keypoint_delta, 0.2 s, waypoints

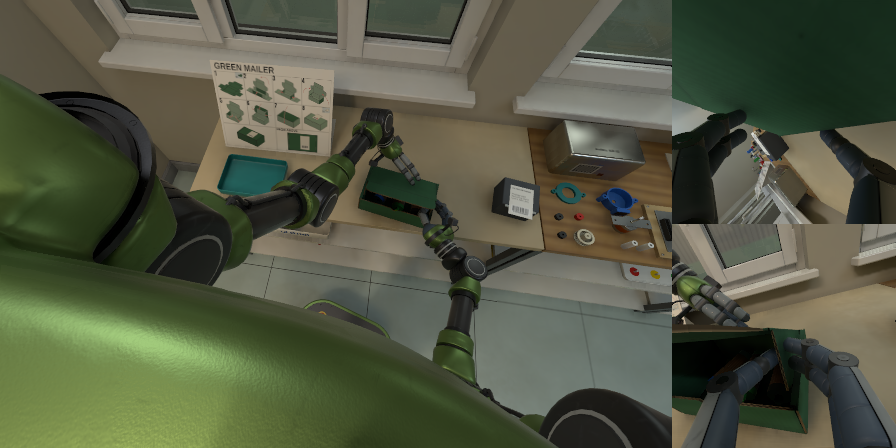R 308 793 396, 8 23 97, 98 16 -12, 3, tips 0 -10 145, 12 8 145, -12 11 146. L 244 802 514, 62 62 -49, -11 68 73, 80, tips 0 49 145, 12 -49 147, -12 -49 146. Base. Camera 909, 0 92 39, 100 0 0

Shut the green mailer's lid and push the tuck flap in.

R501500500482496502516502498t500490500i500511501m500510500 L501499500499497496499503503t500500500i500500499m500500500 B500499500
